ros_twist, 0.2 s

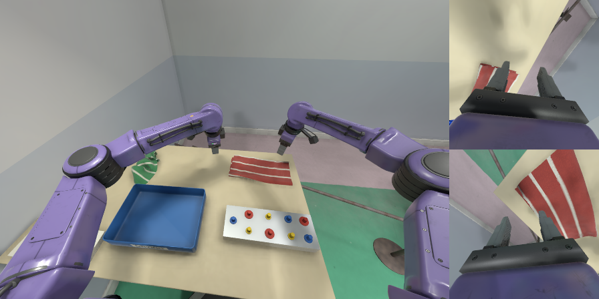R 660 -246 914, 19 -2 -98, -82 55 -17, 59. L 637 78 933, 36 2 -93, 92 19 35, 59. Base. Head 3 44. Camera 132 4 1396, 72 4 -70, 5 -100 0

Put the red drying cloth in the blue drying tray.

right_twist: {linear: {x: -0.049, y: 0.049, z: 0.037}, angular: {x: 0.06, y: 0.09, z: -0.63}}
right_gripper: {position: 0.059}
left_twist: {linear: {x: -0.081, y: 0.127, z: 0.038}, angular: {x: -0.11, y: 0.18, z: 0.55}}
left_gripper: {position: 0.059}
cmd_vel: {linear: {x: 0.000, y: 0.000}, angular: {z: 0.00}}
head: {pan: 0.00, tilt: 0.00}
